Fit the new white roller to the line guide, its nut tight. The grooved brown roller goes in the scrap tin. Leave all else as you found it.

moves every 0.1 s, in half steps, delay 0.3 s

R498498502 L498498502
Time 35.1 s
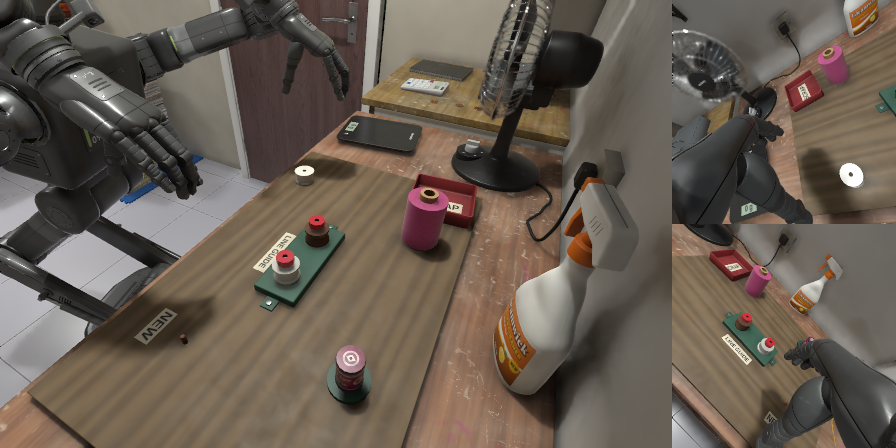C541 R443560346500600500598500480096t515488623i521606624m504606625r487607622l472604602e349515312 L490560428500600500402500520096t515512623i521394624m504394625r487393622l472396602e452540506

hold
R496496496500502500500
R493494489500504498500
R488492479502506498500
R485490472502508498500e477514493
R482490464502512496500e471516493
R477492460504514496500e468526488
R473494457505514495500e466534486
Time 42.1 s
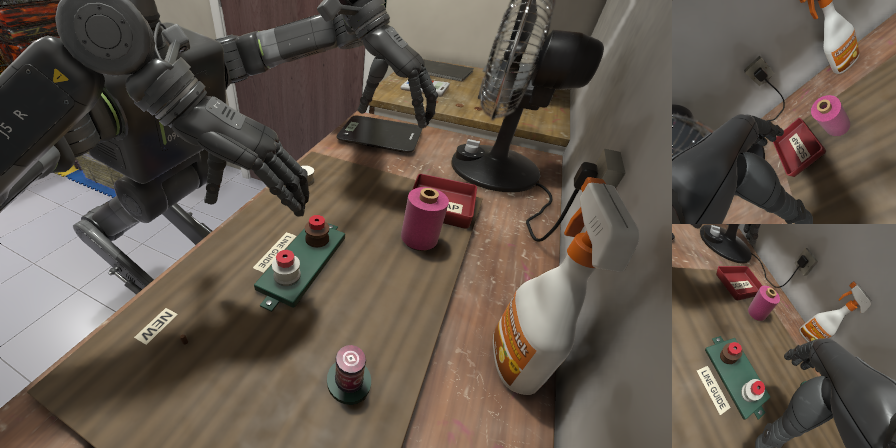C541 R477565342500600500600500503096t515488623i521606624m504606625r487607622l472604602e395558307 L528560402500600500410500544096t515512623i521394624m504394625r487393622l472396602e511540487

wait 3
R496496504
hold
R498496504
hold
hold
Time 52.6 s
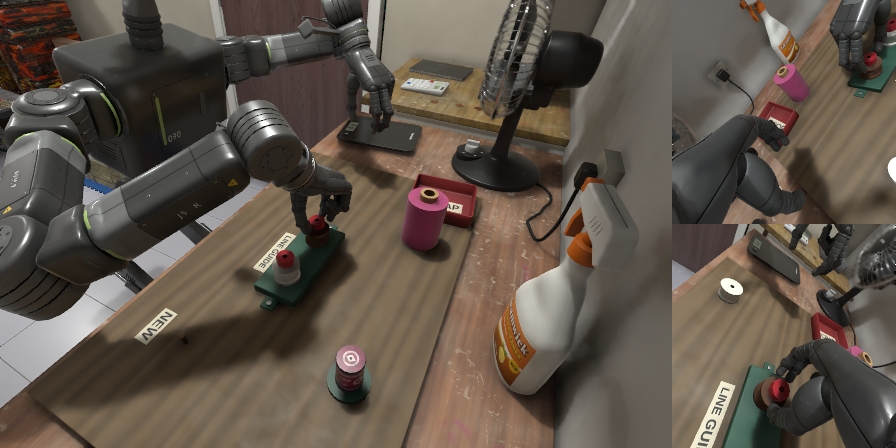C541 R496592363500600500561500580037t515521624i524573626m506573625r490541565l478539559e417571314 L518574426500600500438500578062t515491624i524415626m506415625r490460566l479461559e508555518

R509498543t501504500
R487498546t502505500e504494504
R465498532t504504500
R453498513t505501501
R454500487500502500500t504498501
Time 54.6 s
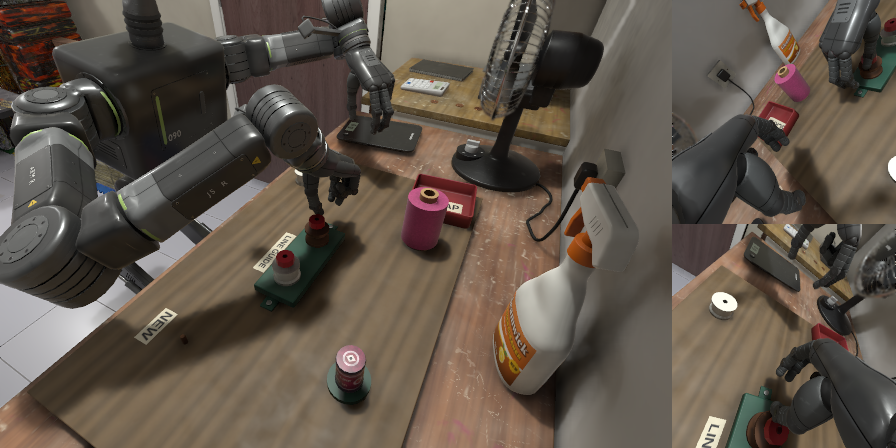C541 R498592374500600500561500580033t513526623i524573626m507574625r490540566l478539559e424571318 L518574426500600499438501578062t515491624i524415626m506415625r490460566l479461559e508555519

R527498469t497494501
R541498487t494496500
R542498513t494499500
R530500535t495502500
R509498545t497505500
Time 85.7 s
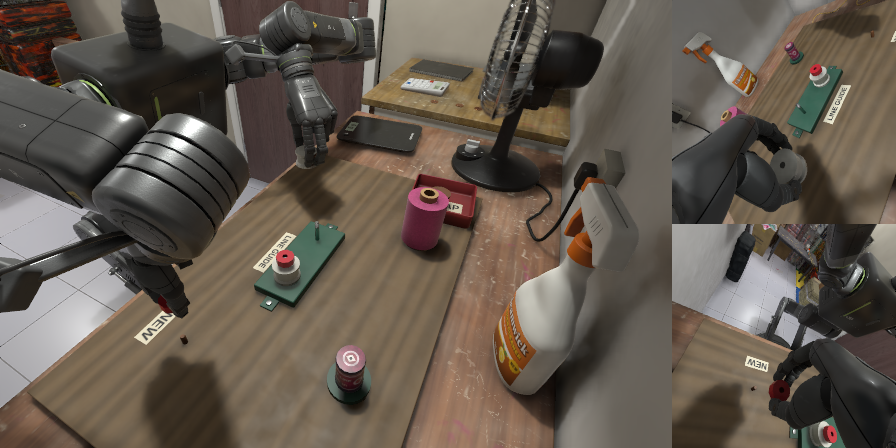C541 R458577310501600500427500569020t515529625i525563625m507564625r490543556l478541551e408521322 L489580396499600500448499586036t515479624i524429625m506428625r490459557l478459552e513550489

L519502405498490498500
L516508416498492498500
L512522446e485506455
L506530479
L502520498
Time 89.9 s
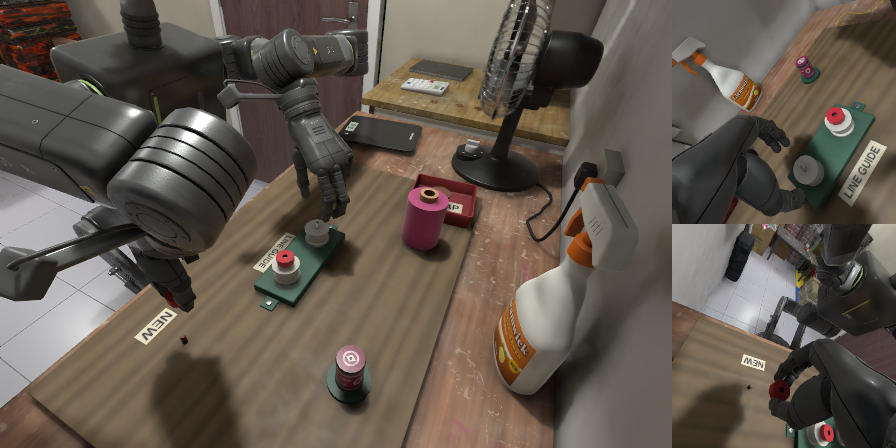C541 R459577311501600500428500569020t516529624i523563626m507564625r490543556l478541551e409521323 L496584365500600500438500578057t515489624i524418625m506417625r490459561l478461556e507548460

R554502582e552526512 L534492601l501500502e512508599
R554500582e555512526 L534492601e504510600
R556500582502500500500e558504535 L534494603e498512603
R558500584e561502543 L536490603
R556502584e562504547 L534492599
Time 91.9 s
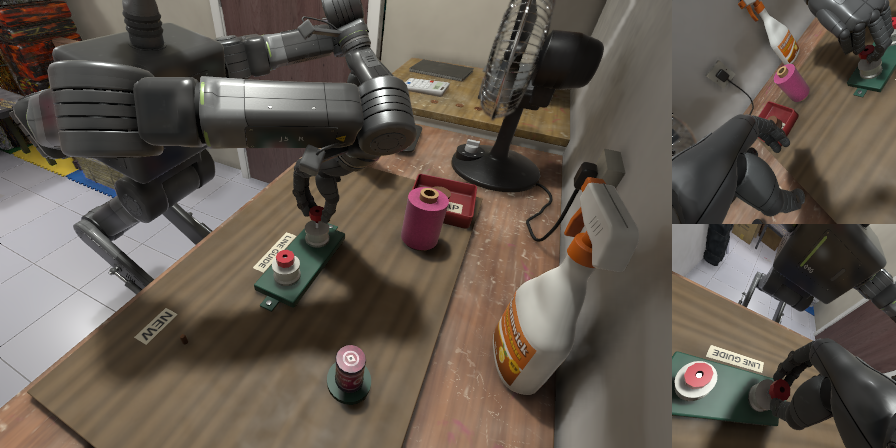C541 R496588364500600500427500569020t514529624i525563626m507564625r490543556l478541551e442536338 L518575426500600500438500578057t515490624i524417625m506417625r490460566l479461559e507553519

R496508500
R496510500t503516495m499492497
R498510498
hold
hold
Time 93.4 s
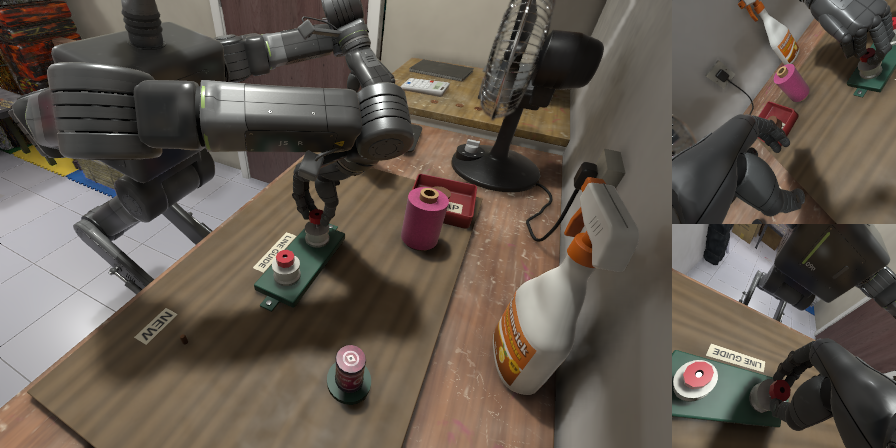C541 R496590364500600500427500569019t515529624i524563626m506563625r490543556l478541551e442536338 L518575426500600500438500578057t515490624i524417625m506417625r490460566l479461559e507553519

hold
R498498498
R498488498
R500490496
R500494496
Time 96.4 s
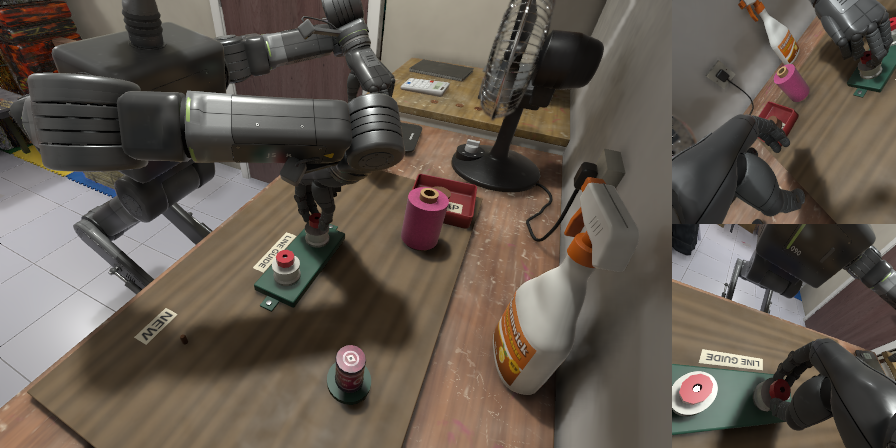C541 R496592364500600500445500584019t515529624i524563626m506564625r490543556l478541551e438538333 L518574426500600500438500578057t515490624i524417625m506417625r490460566l479461559e507553519

R496496498500608500500
R496496500500588498500
R498496500500564498500t503515496i497489496m500492497e457472491
R498496500500534498500
R498496500500512498500
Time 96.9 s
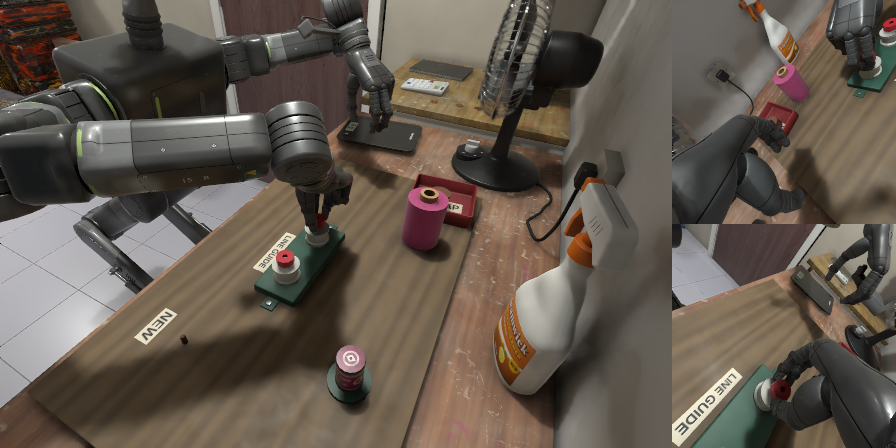C541 R495592364499600500535501594019t514530624i525563626m506564625r490543556l478541551e417540317 L518574426500600500438500578057t515490624i524417625m506417625r490460566l479461559e507553519

R498496498
hold
Rt502512497i499492498m501494498
Rt501504499i499497499m500498499
R496496500t500499500i499500500m500501500
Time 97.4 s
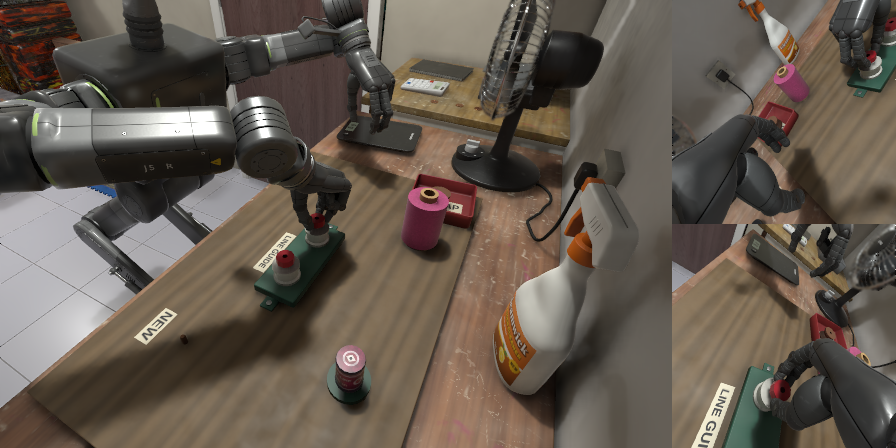C541 R495592364500600500561499579019t515529624i524563626m505564625r490543556l478541551e410536316 L518574426500600500438500578057t515490624i524417625m506417625r490460566l479461559e508553519

R496496502t500498500i499501500
R497496508t500498500i500501500m500501500
R495496527t500498500i500502500m500502500
R495494545t500495500i500507500m500506500r500499501l500499501e518482514
R508496549t501495500i500508500m500507500r500499502l501498503e528482519
R523498544500500500500t502498499r500498506l501498505e537486522
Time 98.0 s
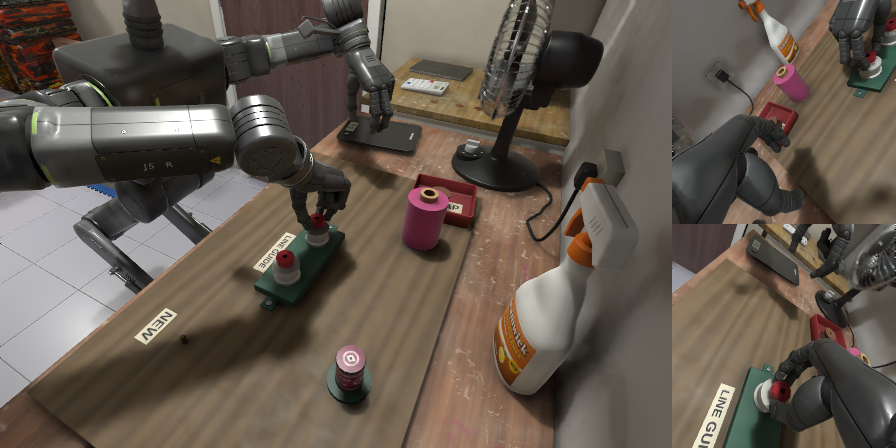C541 R495591365501600500561500579025t514526624i524565626m505566626r490543556l478541551e410536316 L518574425500600500438500578057t515490624i524417625m506417625r490460566l479461559e508553519

R537498524m501502499r500499504e543498521
R545498503t499504499
R538498479t496503500r500498503l500500502
R519500459t494501500r500498503
R495500454t495499500r500499503
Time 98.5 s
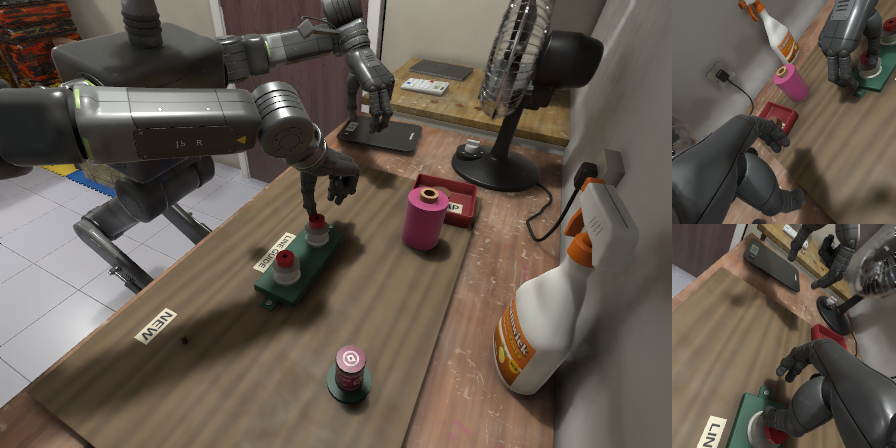C541 R500591374500600500561500579041t520518624i524573626m506573625r490541561l479539556e417532320 L518574426500600500438500578057t515490624i524417625m506417625r490460566l479461559e507553519

R473500459t496496500l501500502
R457500477r500501502
R453498497t500495501e466492488
R462498521t503495501l500500501
R476498539t504498501
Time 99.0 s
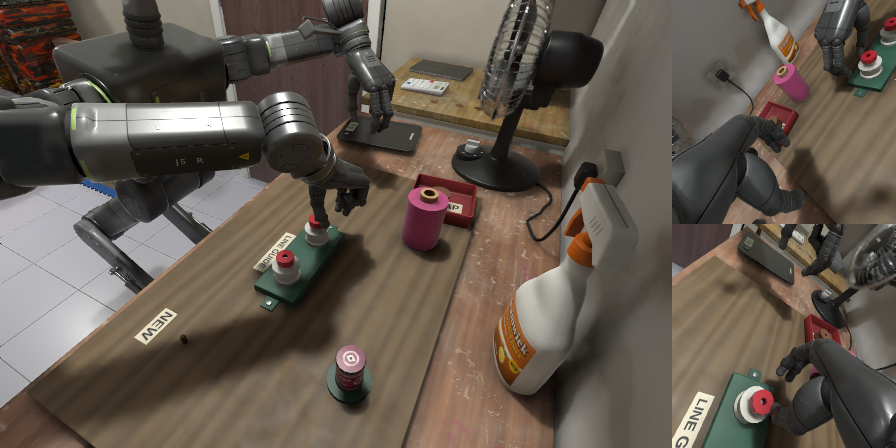C541 R502591365500600500561500579035t512523623i524573626m506573625r490539564l479539558e417536319 L518575425500600500438500578057t515490624i524417625m506417625r490460566l479461559e507553519

R501500544t504501500
R523500540t504503500
R537498524t502505500
R543498503t499507500
R536498478e521508508
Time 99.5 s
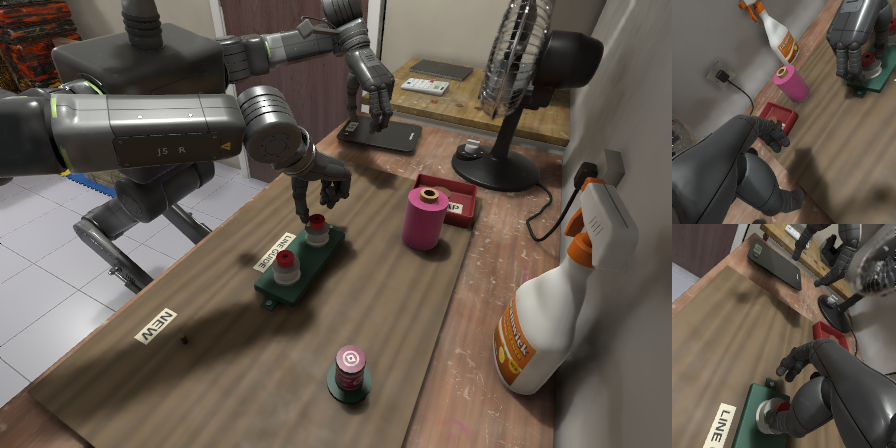C541 R496591372500600500561500579044t515515625i524573626m506573625r490540566l478539559e413533318 L517574425500600500438500578057t515490624i524417625m506417625r490460566l479461559e507553519

R519500459t495502500e504506500
R495498454e487508489
R473500459t497497500
R459500477t499494500
R453496497t501493500
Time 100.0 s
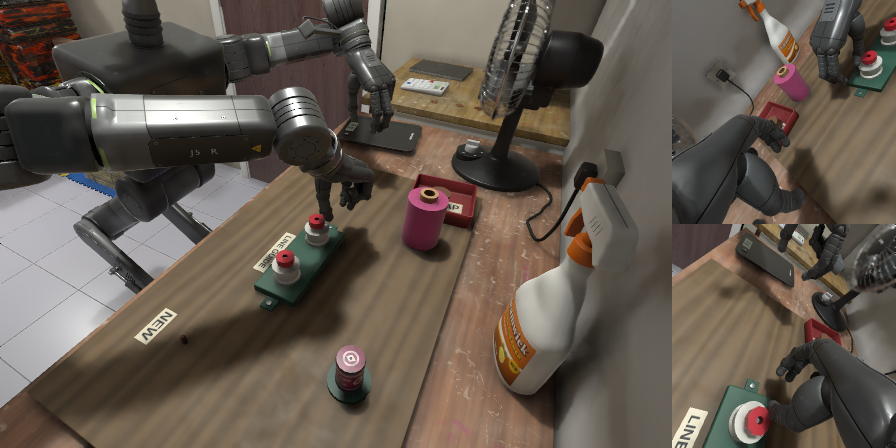C541 R505591369500600500561500579033t516525624i524573626m506573625r490540566l478539559e420534321 L518575426500600500438500578057t515490624i524417625m506417625r490460566l479461559e507553519

R460496523t504494501
R475498541t505497501
R499498546t505499501
R523498540t504502500e533486520
R537498522t503504500
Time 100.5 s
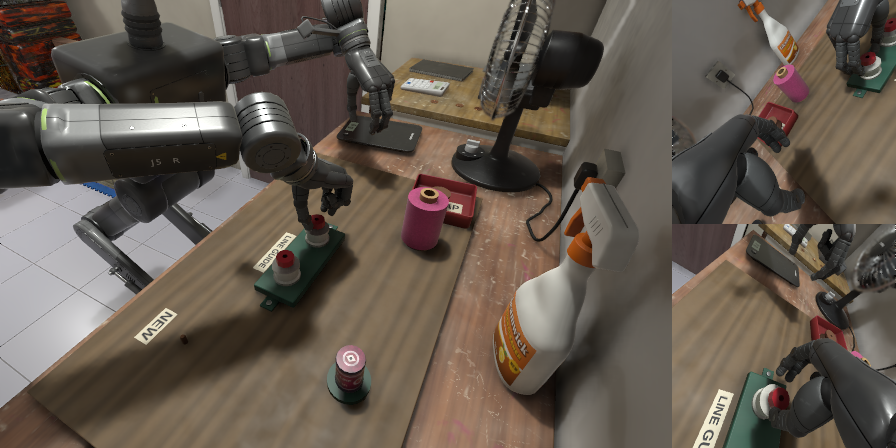C541 R495591367501600500561500579041t512517624i524573626m506573625r490540566l478539559e412535317 L517574425500600500438500578057t515490624i524417625m506417625r490460566l479461559e507553519

R543498503t500506499
R536500478t496506499
R521500459t493503499
R495500454t494500500
R473500457t495497500
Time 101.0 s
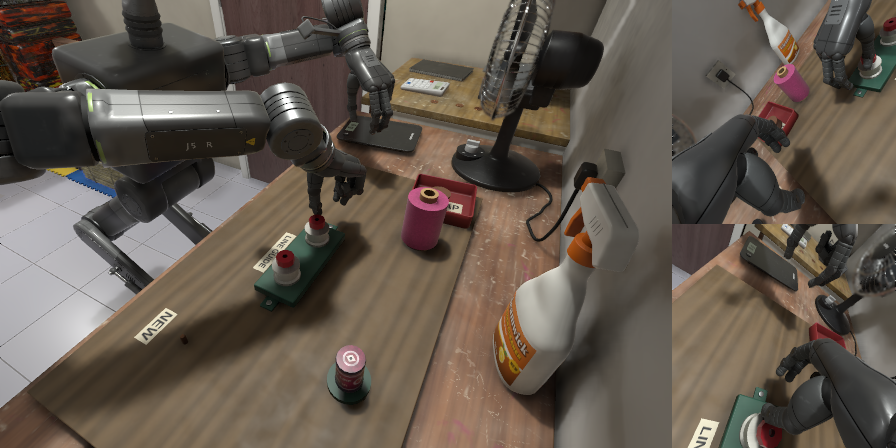C541 R503591374500600500561500579038t521520624i524573626m506573625r490540566l478539559e419533321 L518574426500600500438500578057t515490624i524417625m506417625r490460566l479461559e507553519

R452500469t498495501e457502479
R446500484t500493501e454494481
R461500496t503494501e473498489
R486498500t502498500
Rt502501500
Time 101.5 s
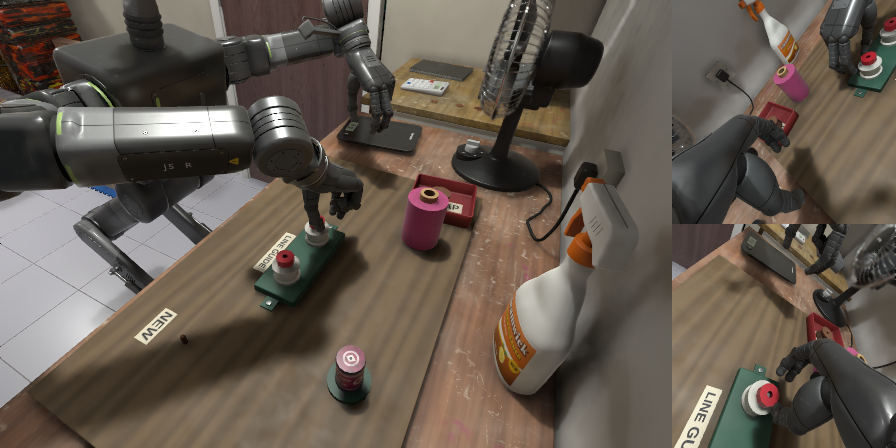C541 R498592364500600500561500579036t512523624i524573626m506573625r490540566l478539559e414536317 L518575425500600500438500578057t515490624i524417625m506417625r490460566l479461559e507553519

hold
hold
hold
R496496500
hold
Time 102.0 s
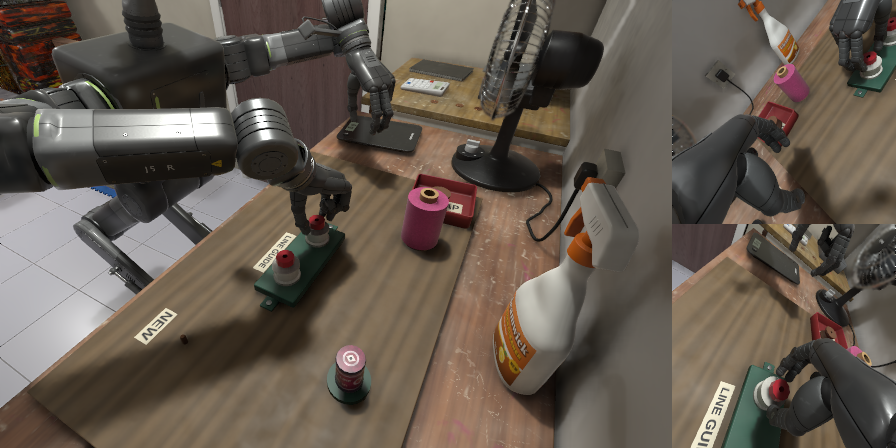C541 R496592363500600500561500579038t515520624i524573626m506573625r490540566l478539559e411536316 L518575425500600500438500578057t515490624i524417625m506417625r490460566l479461559e507553519

hold
hold
R498498502500474500500
R498498502500448500500
R500500500500428500500e552530514
R500500500500416500500
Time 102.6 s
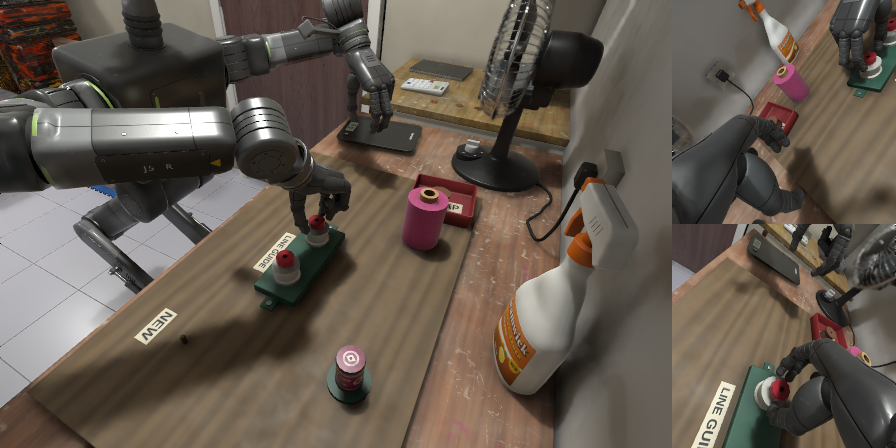C541 R495592363500600500559500581038t515521624i524573626m506573625r490540566l478539559e410536316 L518574425500600500438500578057t515490624i524417625m506417625r490460566l479461559e507553519

R500498502500410500500e577522537
R498498502500408500500
R498496502500408500500e575508554
R498498500498410500500
R498498500498426500500
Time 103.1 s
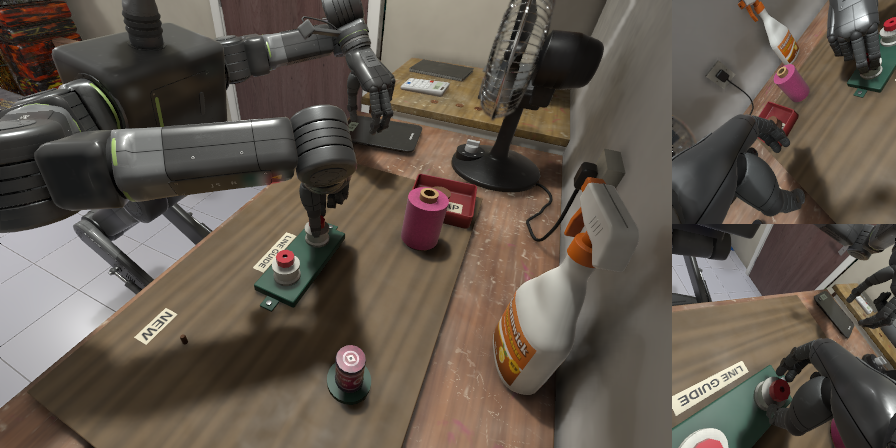C541 R496592363501600500490500599038t515521624i524573626m506573625r490540566l478539559e425543321 L518574425500600500438500578057t515490624i524417625m506417625r490460566l479461559e507553519

R498498500498442500500
R498498500500466500500
hold
hold
hold
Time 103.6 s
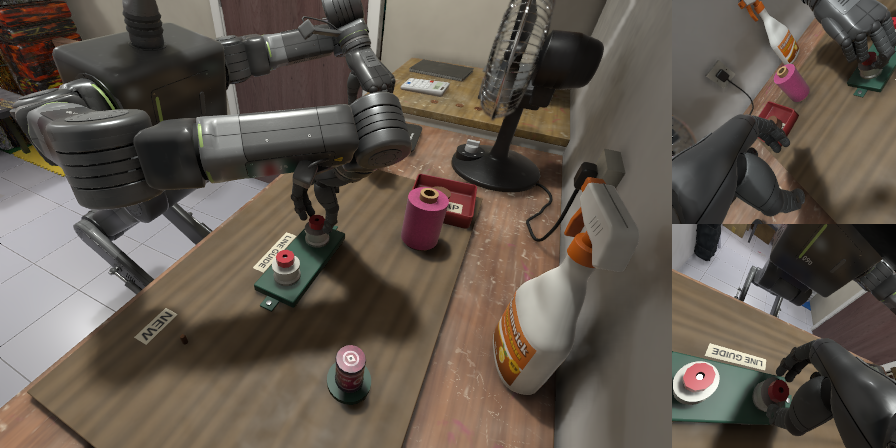C541 R496592364500600501429500570038t515521624i524573626m506573625r490540566l478539559e441546333 L518575426500600500438500578057t515490624i524417625m506417625r490460566l479461559e507553519

hold
R498498498
hold
R498500498
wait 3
Rt500504500i500493499m500496500
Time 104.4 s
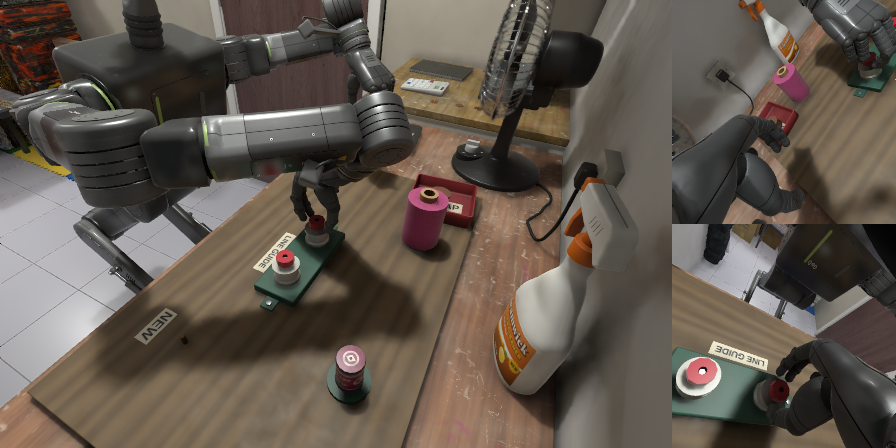C541 R496592364500600501427500569038t515521624i524573626m506573625r490540566l478539559e442546334 L518574426500600500438500578057t515490624i524417625m506417625r490460566l479461559e507553519

R498498498498502500500
Rt500504500i500494499m500496500
R496498500500504500500t500503500i500496500m500496500
R496498500500506500500t500503500i500496500m500496500
R498498500500510500500t500503500m500496500e496494498
R498498500500516500500t500504500i500501500m500501500
R498498500500526498500t500504500m500501500
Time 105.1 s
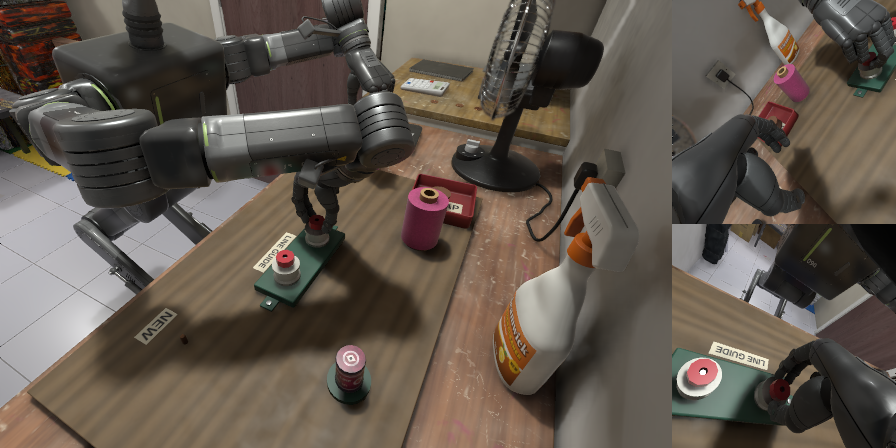C541 R496592363500600500429500570027t515525624i524566625m506568625r490540566l478539559e442546334 L518574426500600500438500578057t515490624i524417625m506417625r490460566l479461559e507553519

R498498498502544498500t499500500i500499500m500499500
R498498498502564500500t500503499i499496499m500497499r500500499l501500499e455494461
R496498500500584500500t501504499i499495499m500496499r500500497l501500497
R496498500500600500500t501506499m500496499
R498498498500606498500r500500497l501500497e414482450
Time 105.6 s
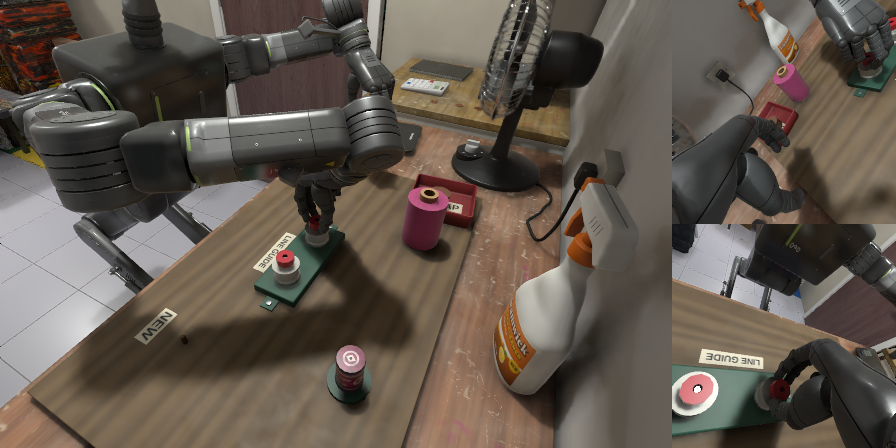C541 R496592363500600500446500584024t515528624i524566625m507568625r490540566l478539559e438545330 L518575426500600500438500578057t515490624i524417625m506417625r490460566l479461559e507553519

R498498498500608498500r500500497l500500498
R498498498500604498500l500500498e423458477
R498498498502598498500r500501497l500501498
R498498500500590498500
R498498500500580500500e471424524
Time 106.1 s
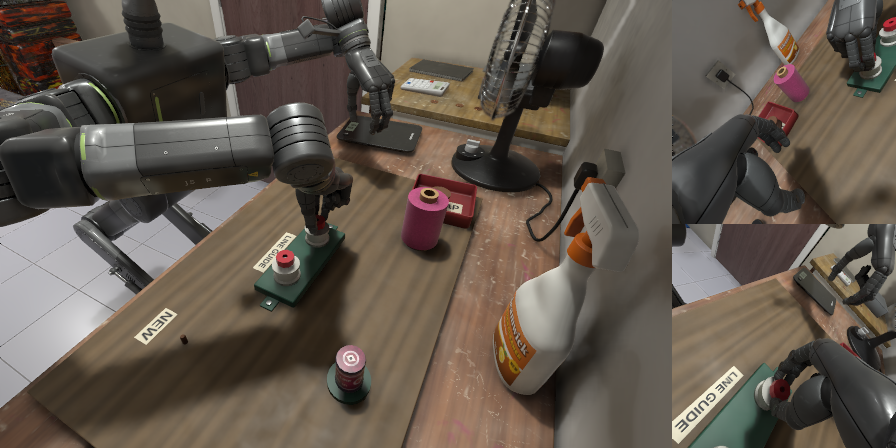C541 R495592363500600499533501594022t515529624i524565625m507566625r490540562l479539556e417541317 L518574426500600500438500578057t515490624i524417625m506417625r490460566l479461559e507553519

R498498500500574500500m499496499r500501498l500501499
R498498500500570500500
R496498500500568500500
R496498498500564500500e512438555
R498498500500568500500e520474532
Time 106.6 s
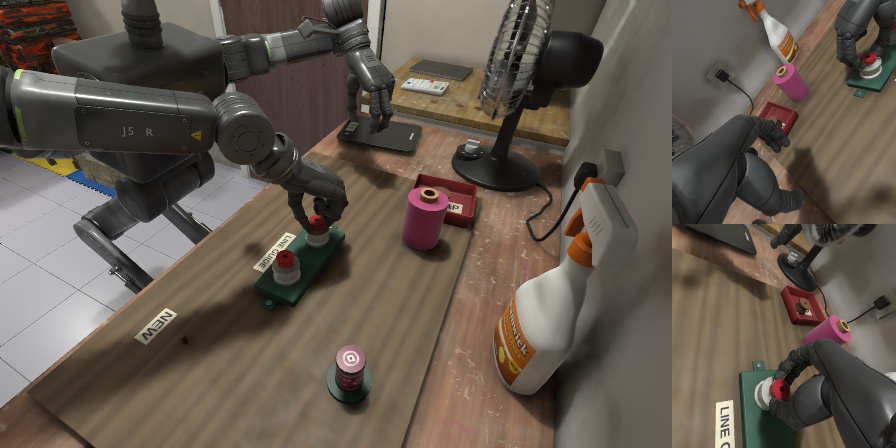C541 R495592364500600500591500541022t515529624i524565625m506566625r490541559l479540553e406522321 L518575425500600500438500578057t515490624i524417625m506417625r490460566l479461559e507553519

R498498500500576500500t499505499r500501500l500500499e532502514
R498498500500584500500e545518505
R498498500500592500500e561528507
R498498498500602500500
R498498498500608500500
